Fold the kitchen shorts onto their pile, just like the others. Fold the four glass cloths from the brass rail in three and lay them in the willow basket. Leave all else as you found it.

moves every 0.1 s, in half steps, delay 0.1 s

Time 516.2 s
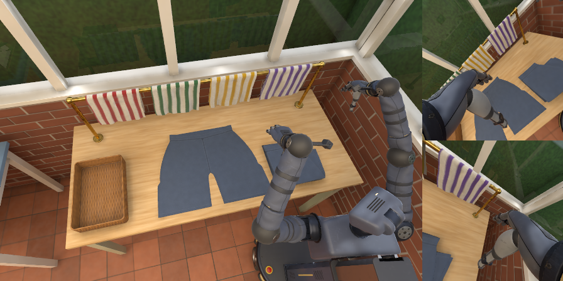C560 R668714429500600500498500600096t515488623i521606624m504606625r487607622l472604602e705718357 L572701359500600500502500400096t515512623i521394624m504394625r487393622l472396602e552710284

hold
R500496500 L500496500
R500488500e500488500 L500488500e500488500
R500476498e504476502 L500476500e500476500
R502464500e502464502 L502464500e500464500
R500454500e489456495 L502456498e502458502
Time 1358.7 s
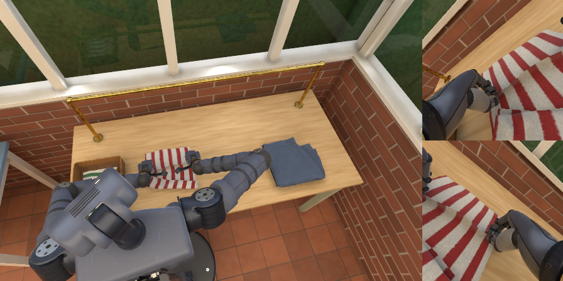C560 R479810390491599506472491596000t517543622i522557625m504554624r488551621l473553609e557720353 L427815380502600509521508403000t515464625i521450626m504447625r487452622l472448610e362737323

Lt500496499i500502499m500505500l500503500
Lt500497499m500505500
Lt501486496i499506498m500502499
Lt502477493i498510496m500503498
Lt503470488i498514494m501504496
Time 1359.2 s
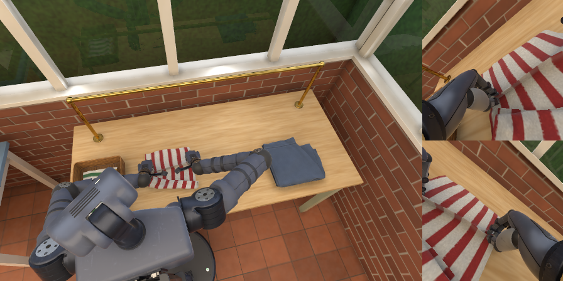C560 R479810390491599506472491596000t517543622i522557625m504554624r488551621l473553609e557720353 L427815380502600509521508403000t515464626i521451625m504451626r487453622l472451610e362737323

hold
hold
hold
Lm500506497
hold
R500496500 L500496500
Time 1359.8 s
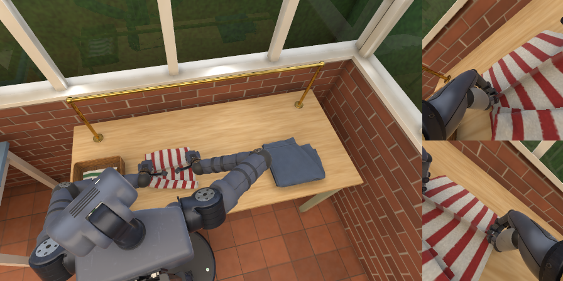C560 R479810390491599506472491596000t517543622i522557625m504554624r488551621l473553609e557720353 L427815380502600509521508403000t514461625i520450625m504450625r487453622l472451610e362737323

R500490500502502500500 L500488500502500500500
R500484500 L500474498
R500476498502502500500 L502462496502500500500
R500468498504502500500 L502452496504502500500e485478506
R500460498 L502446496504502498500e483472508
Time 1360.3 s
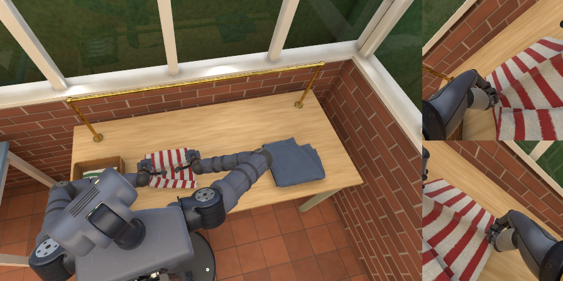C560 R479805390491599508474489596000t517543622i522557625m504554624r488551621l473553609e559719352 L427807379502599511521511403000t514461625i520450625m504450625r487453622l472451610e360734323

R500456498504500500500 L500442498504500498500
R500452498504500502500 L502438498504500498500
R498448498506500503500e512476497 L502438496506502499500
R498444500506500503500 L500438496508502501500
R498442500506498503500 L498440496508500501500e487474506
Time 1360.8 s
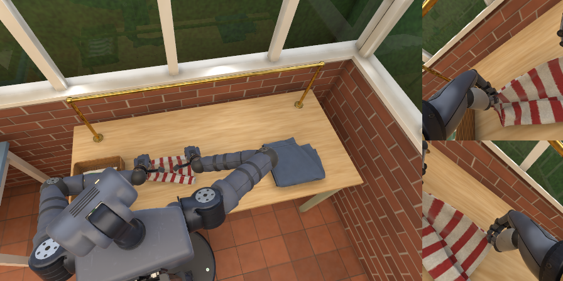C560 R478790390489598514474484595000t517543622i522557625m504553624r488551621l473553609e562713351 L428789379503598517520516403000t514461625i520450625m504450625r487453622l472451610e355728324

R498440500506498503500 L498440496508500499500e487472506
R496438500508500503500 L498440496508500499500e487472506
R496436500508500503500 L496440497508500501500
R496436500507498505500 L496440497508500501500
R494438501507498505500 L496440497508500501500
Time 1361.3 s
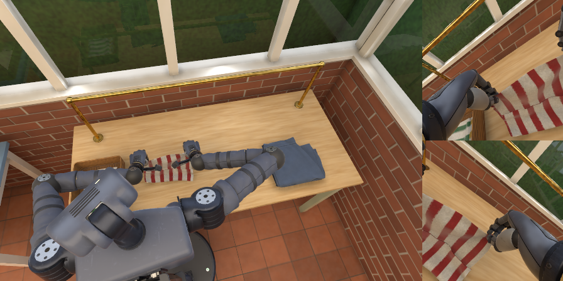C560 R477773390485597520474476594000t517543622i522557625m504553624r488551621l473553609e567707348 L427773378503597525520524405000t514461625i520450625m504450625r487453622l472451610e351721325

R492442503508498503500 L494442497510500501500e486474502
R491444505509496505500 L492444499510500501500e488470503
R487444510509494505500 L488446501510498499500
R483444512509494505500 L487446506510496499500
R480446515509496507500 L483446508510496501500
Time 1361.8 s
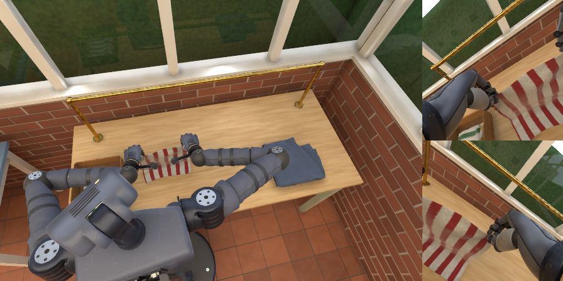C560 R474759392481594527471469591000t517543622i522557625m504554624r488551621l473553609e569703346 L424759378503594533521532408000t514461625i520450625m504450625r487453622l472451610e348715325

R478446521511496507500 L481446508510498501500
R475448523511494505500 L479448509510498501500e483470496
R473448523509494505500 L475448511512496501500e481470494
R473450525509496505500 L475450513512496501500e481474492
R473452525509496505500 L475452513510498501500e483476490
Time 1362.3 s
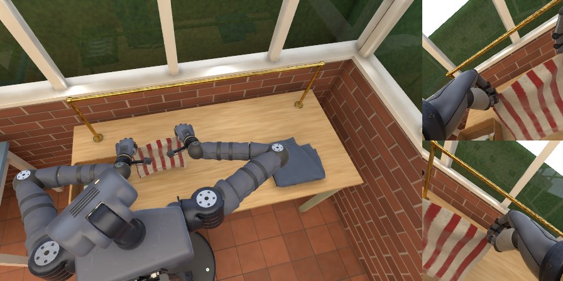C560 R467745399475591534469459586000t517543622i522557625m504554624r488551621l473553609e567701349 L418745382502590543524541412000t514461625i520450625m504450625r487453622l472451610e343708324

R473454525509494505500 L477454513510498501500e481476490
R473456525509494505500 L477456513508496501500
R473456527509494505500e486488518 L476456515508494501500
R471458528507494505500 L476458517508494501500
R469460528505494505500 L474460517506496501500
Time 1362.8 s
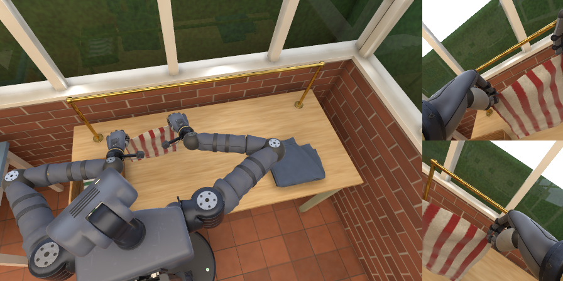C560 R459732407468587539467452581000t517543622i522557625m504554624r488551621l473553609e563698354 L411732386499587550526549417000t514461625i520450625m504450625r487453622l472451610e340702322

R467460530505494505500 L472460519506496499500
R468460532506494503500 L472462519508496499500
R466462532506494503500 L470462522508494501500e487480490
R468464532507496505500 L470466522506494501500e489476491
R471470530505496505500 L474470519506496501500
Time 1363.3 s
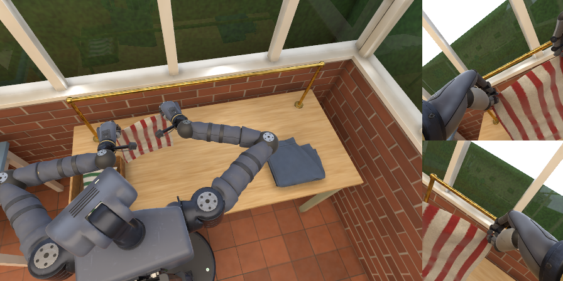C560 R450722416463583541465446577000t517543622i522557625m504553624r488551621l473553609e557696360 L403722392496583555530553421000t514461625i520450625m504450625r487453622l472451610e336697319

R477478525504496503500 L480478517
R482482518504496502500 L485482512504498500500
R489490509 L491490507
R497496504
L500498500
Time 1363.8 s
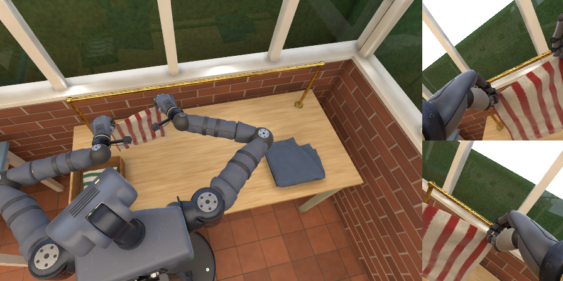C560 R446719419461582542463445575000t517543622i522557625m504553624r488551621l473553609e554696363 L400719395496582557531555422000t514461625i520450625m504450625r487453622l472451610e335695317

hold
hold
hold
hold
R498500498
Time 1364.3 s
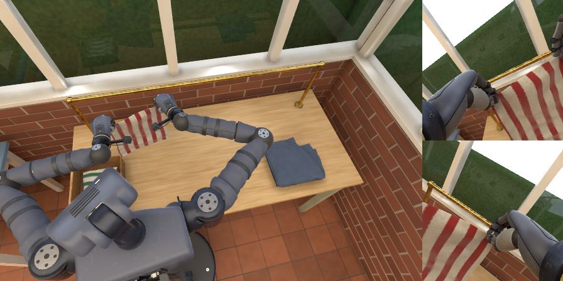C560 R446719419461582542464444575000t517543622i522557625m504553624r488551621l473553609e553696363 L400719395496582557531555423000t514461625i520450625m504450625r487453622l472451610e335695317

hold
hold
hold
hold
hold
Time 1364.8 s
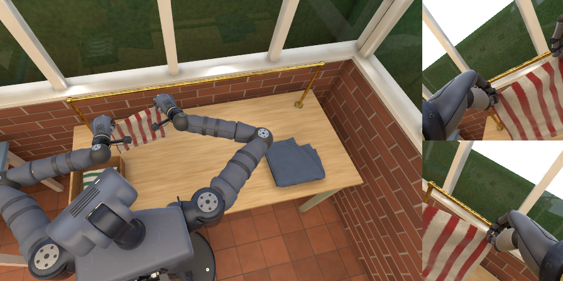C560 R446719419461582542464444575000t517543622i522557625m504553624r488551621l473553609e553696363 L400719395496582557531555422000t514461625i520450625m504450625r487453622l472451610e335695317

hold
hold
hold
hold
hold
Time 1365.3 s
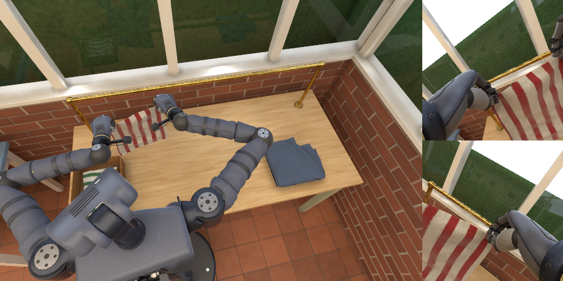C560 R446719419461582542463444575000t517543622i522557625m504553624r488551621l473553609e553696363 L400719395496582557531555422000t514461625i520450625m504450625r487453622l472451610e335695317

hold
hold
hold
hold
hold
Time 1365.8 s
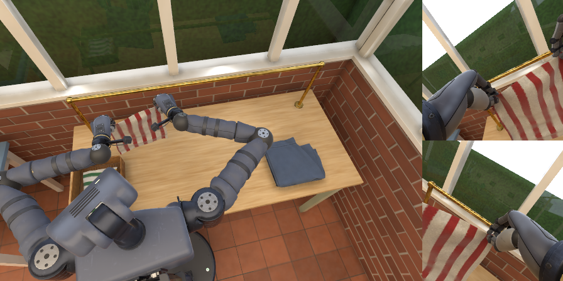C560 R446719419461582542463444575000t517543622i522557625m504553624r488551621l473553609e553696363 L400719395496582557531555422000t514461625i520450625m504450625r487453622l472451610e335695317

hold
B500500501
B500500505
B500500512
B500500521
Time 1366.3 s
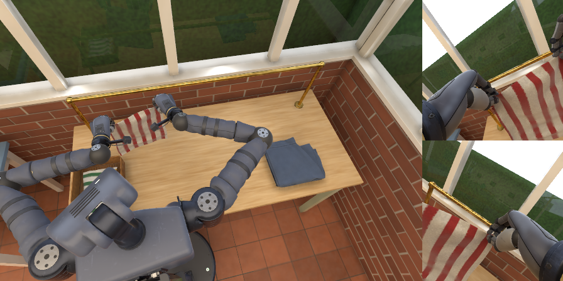C560 R444719419460582541462444574000t517543622i522557625m504553624r488551621l473553609e552696364 L399719394495582557532555423000t514461625i520450625m504450625r487453622l472451610e334695316

Rm500497498 L496500498 B500500528
R496500498 B500500535
B500500541
B500500548
Rm500497499 B500500554
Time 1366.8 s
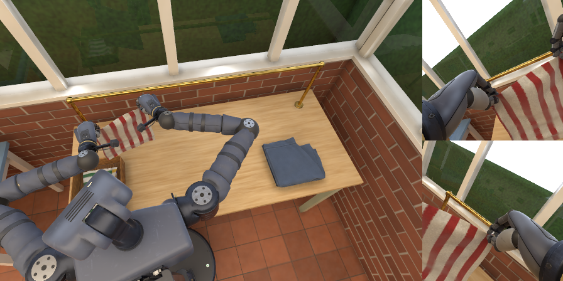C560 R423719416455582536453444568000t517543622i522557625m504553624r488551621l473553609e537696377 L381719385487582555542555428000t514461625i520450625m504450625r487453622l472451610e328695298

R498498498 L498500498500498500500 B500500559
B500500564
B500500569
B500500573
B500500577
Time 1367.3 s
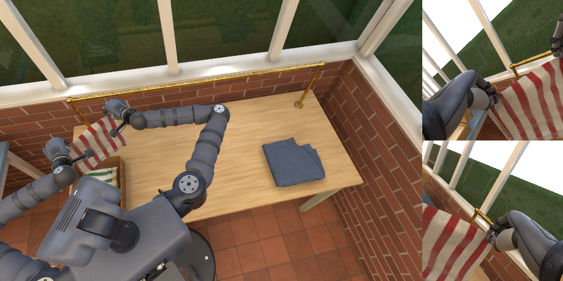C560 R386719404448582524437444555000t517543622i522557625m504553624r488551621l473553609e507696393 L353719363473582550559555441000t514461625i520450625m504450625r487453622l472451610e323695267

R500500498 B500500580
B500500582
B500500584
L502498498 B500500585
Rl500499500 B500500585
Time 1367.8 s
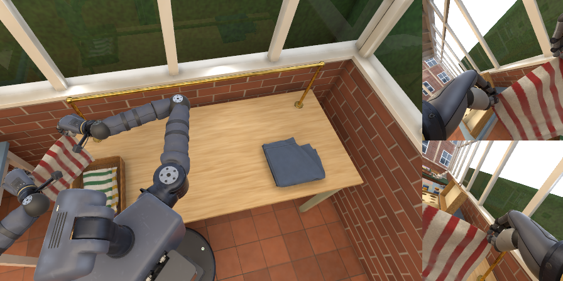C560 R347719376443582507424444533000t517543622i522557625m504553624r488551621l473553609e464696403 L328719327460582540574555462000t514461625i520450625m504450625r487453622l472451610e328695226

B500500585
B500500584
B500500583
B500500580
B500500578
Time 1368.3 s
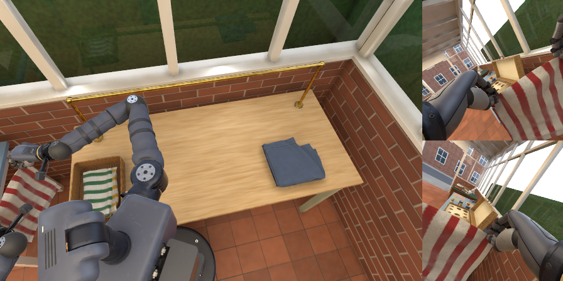C560 R315719333444582487417444506000t517543622i522557625m504553624r488551621l473552609e421696399 L314719281448582524583555488000t514461625i520450625m504450625r487453622l472451610e346695189

B500500574
B500500570
B500500565
B500500560
B500500554
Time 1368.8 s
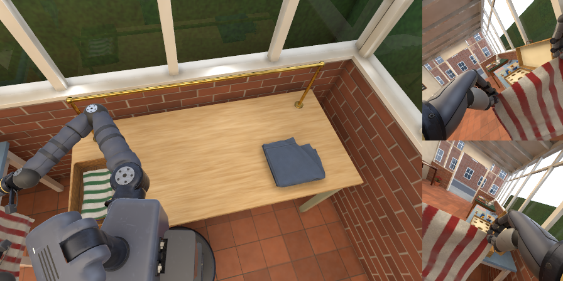C560 R303719300448582475418444487000t517543622i522557625m504552624r488551621l473552609e388696386 L314719249444582512583555507000t514461625i520450625m504450625r487453622l472451610e368695164

L500500502 B500500548
R500498504 B500500542
B500500535
B500500528
B500500521
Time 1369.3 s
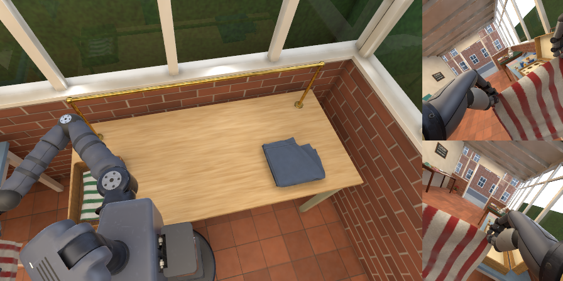C560 R299719276453582467421444474000t517543622i522557625m504552624r488551621l473552609e371696375 L317719227443582503581555520000t514461625i520450626m504450625r487453622l472451610e384695152

R500500502 L500500502 B500500514
R500500504 L500500504
B495500501
B485500499
B472500499
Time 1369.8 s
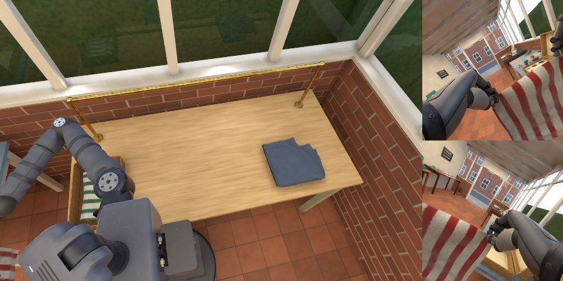C560 R302720274454582467421445473000t517543622i522557625m504552624r488551621l473552609e371696374 L321720226444583502581555522000t514461625i520450626m504450625r487453622l472451610e389695151

R512494501 B460500499
B450500500
B443500500
B438500499
B436500499
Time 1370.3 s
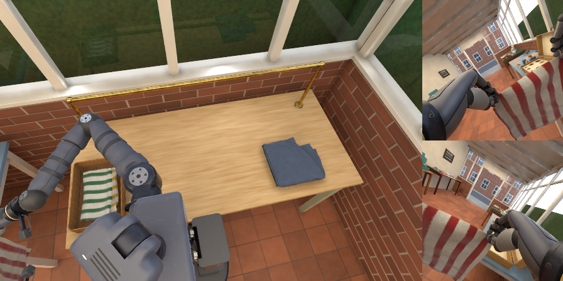C560 R328719280453582467421444473000t517543622i522557625m504552624r488551621l473552609e397696379 L347719231443582502581555522000t514461625i520450626m504450625r487453622l472451610e415695157

B436500500
B440500500
B447500500
B455500500
B466500500
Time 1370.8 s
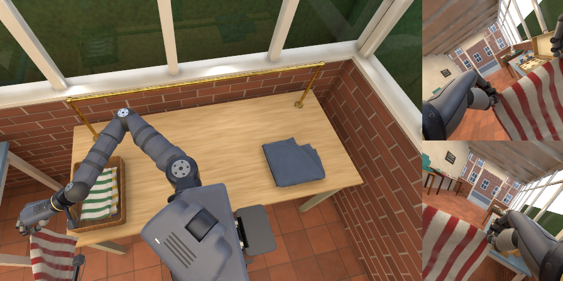C560 R359719286453582467422444473000t517543622i522557625m504552624r488551621l473552609e427696385 L378719237443582502580556522000t514461625i520450626m504450625r487453622l472451610e445695163

B478500500
B491500499
B499500490
B501500475
R496502502 L494500503500502500500 B500500458
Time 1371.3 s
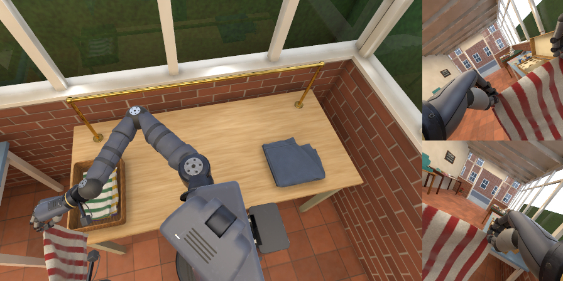C560 R363719291452582468420445475000t517543622i522557625m504552624r488551621l473552609e436696389 L381719242443582504581555519000t514461625i520450626m504450625r487453622l472451610e447695166

R503498508 B500500444
R507496509 B500500435
L503498506 B500500433
B500500436
B500500444
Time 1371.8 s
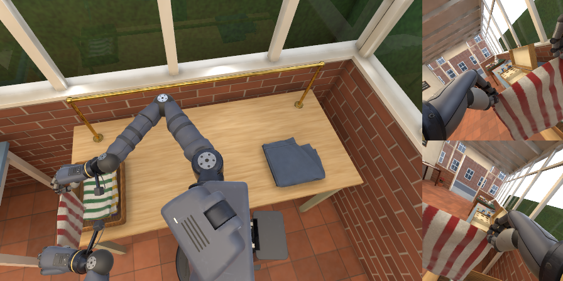C560 R372719327446582480417444494000t517543622i522557625m504552624r488551621l473552609e464696405 L377719276445582517583555499000t514461625i520450625m504450625r487453622l472451610e424695186

B500500457
L503500496 B500500474
B500500490
R497500494 L499500492
hold
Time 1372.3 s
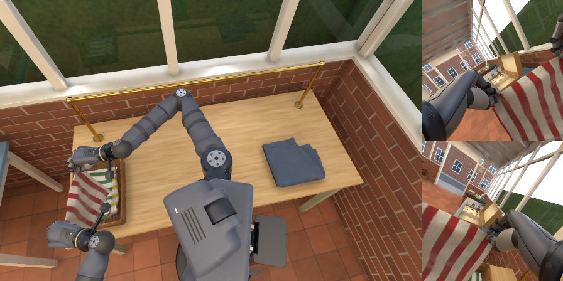C560 R377719340445582485417444502000t517543622i522557625m504552624r488551621l473552609e476696409 L378719288447582522583555492000t514461625i520450625m504450625r487453622l472451610e416696194

hold
hold
hold
hold
hold
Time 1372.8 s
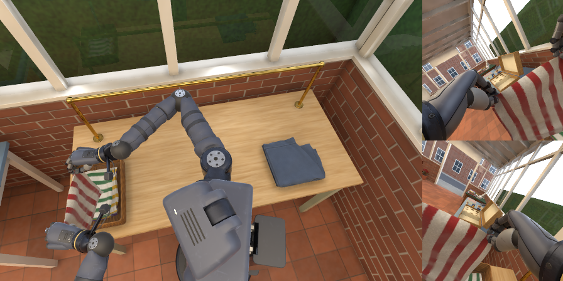C560 R376719340445582484417444502000t517543622i522557625m504552624r488551621l473552609e475696409 L378719287447582522583555492000t514461625i520450625m504450625r487453622l472451610e416696194

hold
hold
hold
hold
hold
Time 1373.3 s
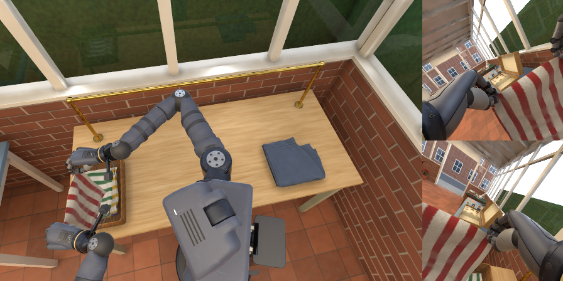C560 R376719340445582485417444502000t517543622i522557625m504552624r488551621l473552609e475696409 L377719287447582522583555492000t514461625i520450625m504450625r487453622l472451610e416696194

hold
hold
hold
hold
hold
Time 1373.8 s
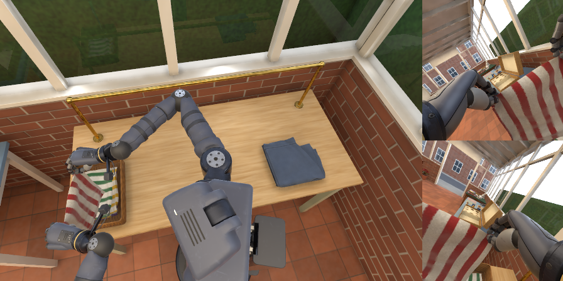C560 R376719340445582485417444502000t517543622i522557625m504552624r488551621l473552609e475696409 L377719287447582522583555492000t514461625i520450625m504450625r487453622l472451610e416696194

hold
hold
hold
hold
hold
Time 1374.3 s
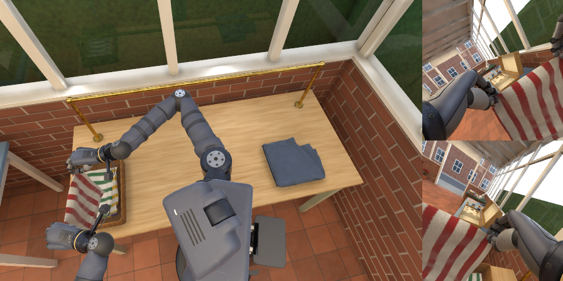C560 R376719339445582485417444502000t517543622i522557625m504552624r488551621l473552609e475696409 L377719287447582522583555492000t514461625i520450625m504450625r487453622l472451610e416696194

hold
hold
hold
hold
R493500507 L495500507
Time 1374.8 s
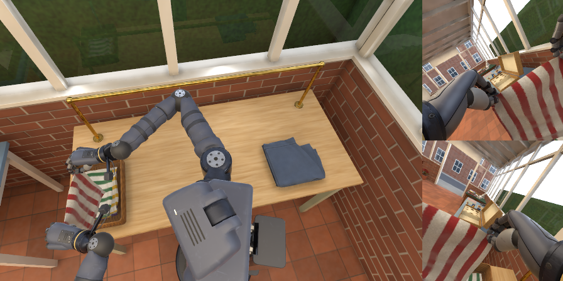C560 R376719340445582485417444501000t517543622i522557625m504552624r488551621l473552609e475696409 L377719287447582522583555492000t514461625i520450625m504450625r487453622l472451610e416696194

R486498514500498500500 L490500513500498500500
R477498523500496498500 L483500524500496498500
R467498530502496498500 L478498531498496498500
R460496537502496498500 L472498538498496498500
R456496540502496498500 L469498542500494496500
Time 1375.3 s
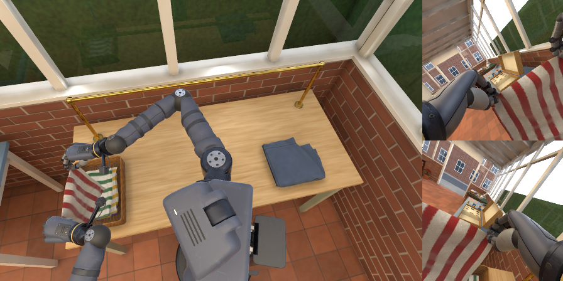C560 R368719347447583483416446498000t517543622i522557625m504552624r488551621l473552609e475695409 L371719295448583519584554494000t514461625i520450625m504450625r487453622l472451610e414696202

R455496542502496498500 L467498544500494496500
R455496542502494498500 L467498542498494498500e489490556
R455494542502494498500e485478494 L467498542498494498500e491488556
R455496542502496496500e483472490 L467498544498494498500
R453494542502496498500e480472488 L467498544500494498500
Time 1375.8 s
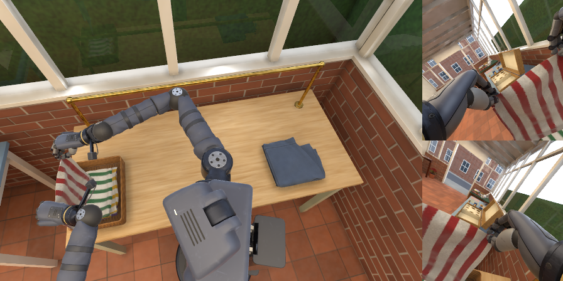C560 R357718357450585482415448494000t517543622i522557625m504552624r488551621l473552609e472690407 L363719306449585515586552498000t514461625i520450625m504450625r487453622l472451610e411694216

R455500542502494498500 L469502542500494498500
R455496542502494498500 L467498542500494496500
R455496542502496496500 L467496542498496496500
R458496539502496498500 L470498538498496498500
R466496534502496498500 L476498533500496500500
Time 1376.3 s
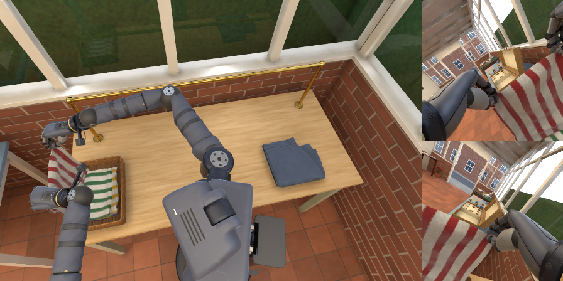C560 R345717368453586481414451489000t517543622i522557625m504552624r488551621l473552609e465685403 L354719317451587511587549501000t514461625i520450626m504450625r487453622l472451610e411693231

R475496525 L481498524500496500500
R482498514 L488498516
R491498507 L495498507500498500500
hold
hold
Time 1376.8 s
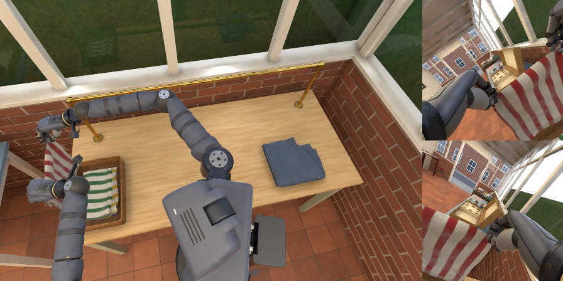C560 R341717372454587481413452488000t517543622i522557625m504552624r488551621l473552609e462687401 L351719321452587510588548503000t514461625i520450626m504450625r487453622l472451610e412693237

hold
L500500500
hold
hold
hold
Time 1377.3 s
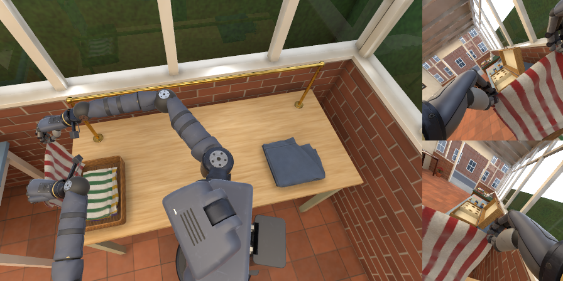C560 R341717372454587481413451488000t517543622i522557625m504552624r488551621l473552609e462687401 L351719321452587510587548503000t514461625i520450626m504450625r487453622l472451610e412693237

R500502500e500504500 L502502498e498498498
R500512500500498500500e500514498 L500512500e500510498
R500528500e498528498 L500528500e500528500
R500544500e500544500 L500544500e500544500
R500550500e500548500 L500550500e500548498
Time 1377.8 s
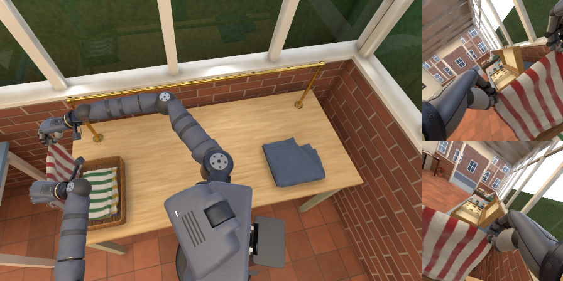C560 R341723372454587481414451487000t517543622i522557625m504552624r488551621l473552609e461692401 L352724321451587510587548503000t514461625i520450626m504450625r487453622l472451610e412698237

R500550500e500550500 L500550500e500550500
R500540500e500544500 L500540500e500544500
R502528500e500532500 L500526500e500530500
hold
L502500498
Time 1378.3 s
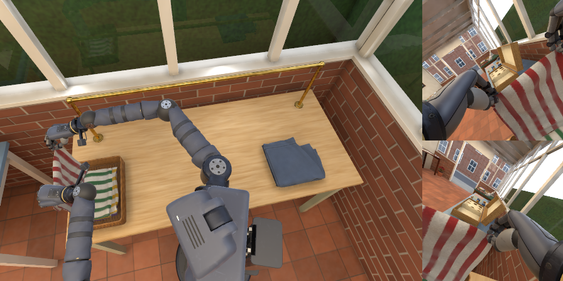C560 R341732372454587481414451487000t517543622i522557625m504552624r488551621l473552609e462702401 L351734321451587510587548503000t514461625i520450626m504450625r487453622l472451610e412708237

hold
hold
L500502500
hold
hold
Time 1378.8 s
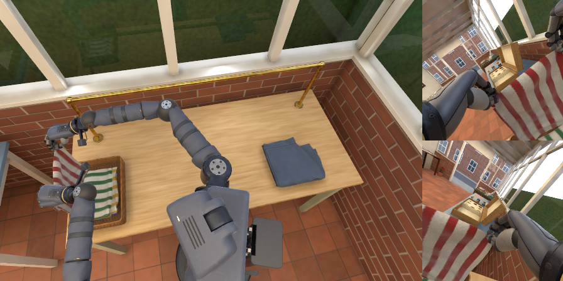C560 R341732372454587481414451487000t517543622i522557625m504552624r488551621l473552609e462702401 L351734321452587510587548503000t514461625i520450626m504450625r487453622l472451610e412708237

hold
hold
hold
hold
hold
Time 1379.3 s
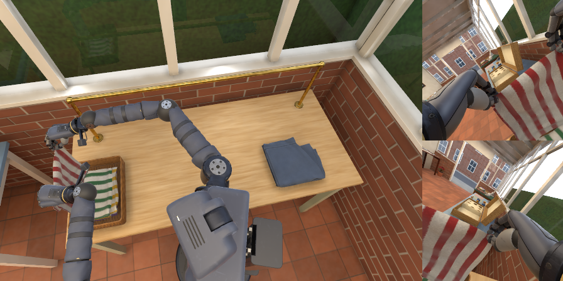C560 R341732372454587481414452487000t517543622i522557625m504552624r488551621l473552609e462702401 L351734321452587510587548503000t514461625i520450626m504450625r487453622l472451610e412708237

hold
hold
R490502497 L496502498
R479506494 L492506497
R471512491502500498500 L488512497500500498500
R467520492 L485520496500500496500
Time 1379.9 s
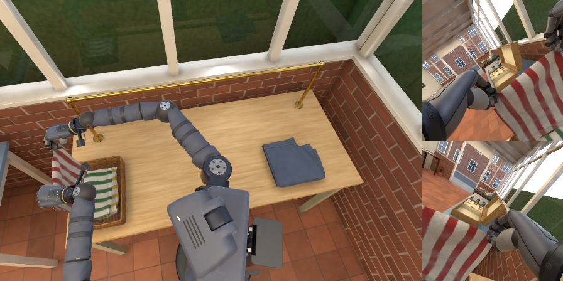C560 R338733372454587481413452487000t517543622i522557625m504552624r488551621l473552609e458703398 L350735321452587510587548503000t514461625i520450626m504450625r487453622l472451610e412708237

R477534495502500498500 L490534497
R492542499502500496500 L498542498500498496500
R508534503 L510534503502498496500
R523520507500500498500 L521520506
R544510511500500498500 L535510508500500498500
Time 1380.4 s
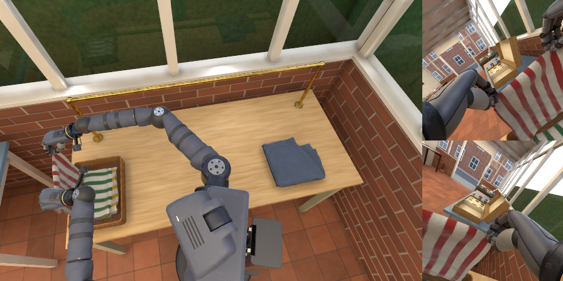C560 R335742371457588482412455486000t517543622i522557625m504552624r488551621l473552609e456707397 L350743321455589510589545505000t514461625i520450626m504450625r487453622l472451610e412713237

R556504509502500496500 L547506508500500496500e500496502
R560504511 L552504510500500496500
R556506511500500498500 L547506508
R552510510500500498500e542494527 L545510509500500498500
R547512508500500496500e541490523 L543512509500500496500
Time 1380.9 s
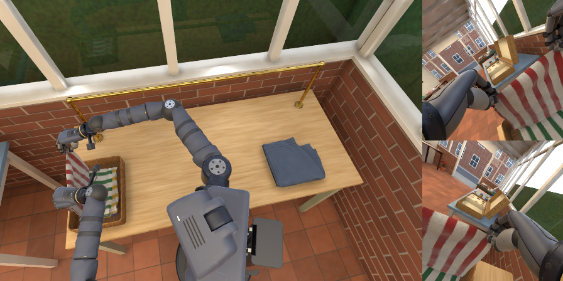C560 R349743374459589482411456486000t517543622i522557625m504552624r488551621l473552609e469704406 L362745323457590509590543504000t514461625i520450626m504450625r487453622l472451610e412714238

R547516508502498496500 L541516509500500496500
R545520509502498496500 L539520509499500494500
R543526509501500494500 L539526507497500494500
R541532509503500494500 L539530507497500494500
R539536507503498494500 L537534510499502494500
